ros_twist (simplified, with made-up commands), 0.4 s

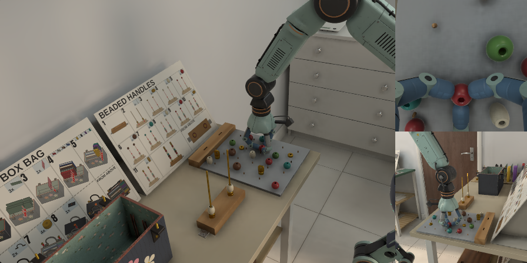R 467 -107 817, -1 0 -100, 42 91 -1, 18, tips 0 -16 133, 15 8 133, -15 8 133. Base. Camera 232 906 1610, 35 -75 -56, -93 -36 -10

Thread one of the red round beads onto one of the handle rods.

twist: {linear: {x: 0.000, y: 0.000, z: 0.004}, angular: {x: 0.00, y: 0.00, z: 0.00}}
gripper: {position: 0.003}
thumb: {thumb_x: 0.000, thumb_y: 0.004, thumb_z: -0.002}
index: {index_x: -0.005, index_y: -0.003, index_z: -0.004}
middle: {middle_x: 0.006, middle_y: -0.003, middle_z: -0.004}
cmd_vel: {linear: {x: 0.000, y: 0.000}, angular: {z: 0.000}}
